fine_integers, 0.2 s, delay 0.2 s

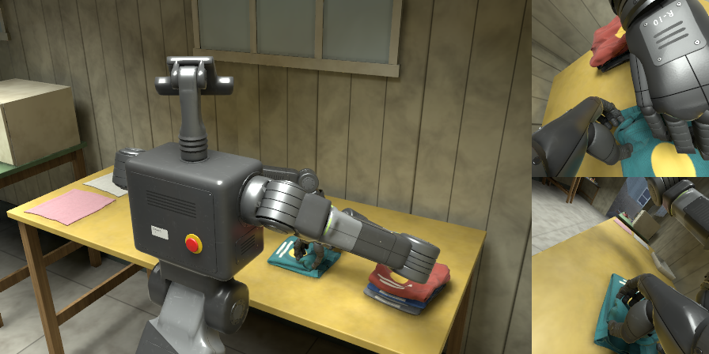R 372 -105 48, 2 20 -98, 9 97 20, 40, tips 15 19 124, 21 74 126, 4 75 125, -13 75 122, -27 77 109. L 496 -104 47, -5 20 -98, -24 95 21, 40, tips 15 -19 125, 21 -75 126, 4 -74 125, -12 -75 122, -28 -77 109. Base. Camera -831 -707 905, 78 49 -39, 52 -85 -2
37169,-10530,4842,1479,31096,3218,4038,1514,1920,12415,2095,7446,12550,421,7469,12530,-1254,7478,12167,-2743,7705,10902,49565,-10408,4708,3857,-30742,-3258,4012,1532,-1938,12458,2094,-7457,12559,407,-7443,12500,-1223,-7484,12153,-2781,-7699,10896,0,0,0

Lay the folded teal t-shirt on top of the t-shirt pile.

37060,-10489,5706,1829,31079,3238,4061,1501,1879,12446,2099,7439,12553,373,7484,12544,-1308,7441,12221,-2723,7654,10876,49675,-10307,5565,3867,-30769,-3156,4029,1522,-1858,12474,2090,-7513,12573,357,-7521,12538,-1220,-7491,12149,-2803,-7629,10920,0,11,1
